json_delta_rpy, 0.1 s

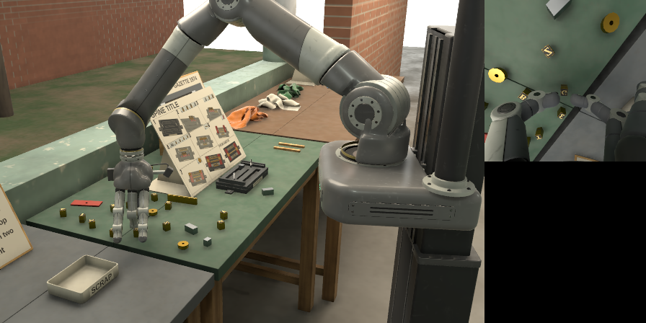R 632 -117 842, -2 8 -100, -19 98 8, 17, tips 0 -21 158, 30 125 157, 0 19 160, -30 124 157. Base. Camera 214 1041 1462, 11 -93 -35, -99 -12 0

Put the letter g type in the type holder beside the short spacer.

{}
